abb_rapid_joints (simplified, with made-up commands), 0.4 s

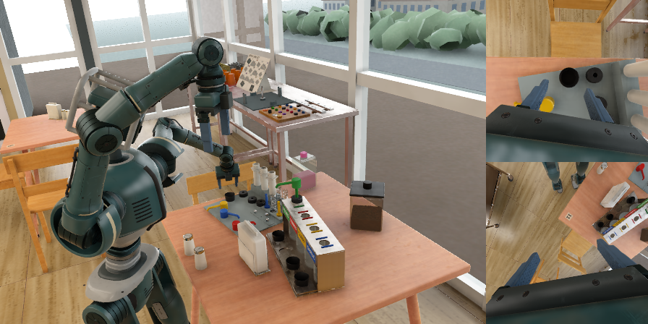R joints 155 7 -126 53 -27 115 -141, 406 -94 1467, 0 0 -100, 0 100 0, 110. L joints 79 119 -113 93 67 -60 -76, 90 718 923, -18 35 -92, 89 46 0, 69. Torso joints 483. Base. Camera 788 -996 1804, -31 87 -38, 95 30 -8
T_ROB_R: MoveAbsJ [154.7,7.2,-125.5,52.7,-27.1,114.7,-141.4], v10, fine, tool0;
T_ROB_R: g_MoveTo 110.0;
T_ROB_L: MoveAbsJ [78.8,119.2,-113.1,93.4,67.0,-59.8,-76.2], v10, fine, tool0;
T_ROB_L: g_MoveTo 69.1;
Set_torso [482.6];
Set_base [0.0,0.0,0.0];

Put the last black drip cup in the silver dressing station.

T_ROB_R: MoveAbsJ [154.7,7.3,-125.5,52.8,-27.1,114.7,-141.4], v10, fine, tool0;
T_ROB_L: MoveAbsJ [80.5,112.9,-121.9,82.9,70.3,-52.1,-76.0], v150, fine, tool0;
Set_base [-0.2,0.0,0.0];
